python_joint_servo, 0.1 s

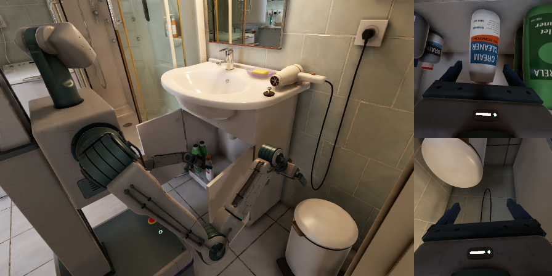R joints 24 22 101 14 -87 -1, 676 -399 562, 60 -12 -79, 0 99 -15, 110. L joints 19 3 51 24 -21 -26, 712 248 226, 76 -11 -64, 14 99 0, 96. Torso joints 384. Camera 22 -721 1189, 50 68 -53, 78 -62 -7
right.servo_j([0.412, 0.381, 1.768, 0.248, -1.524, -0.011])
right.gripper.move(0.110)
left.servo_j([0.328, 0.046, 0.895, 0.416, -0.372, -0.452])
left.gripper.move(0.096)
torso.move(0.384)

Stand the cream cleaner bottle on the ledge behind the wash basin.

right.servo_j([0.411, 0.382, 1.769, 0.249, -1.524, -0.010])
left.servo_j([0.443, 0.038, 0.699, 0.500, -0.300, -0.551])
left.gripper.move(0.089)
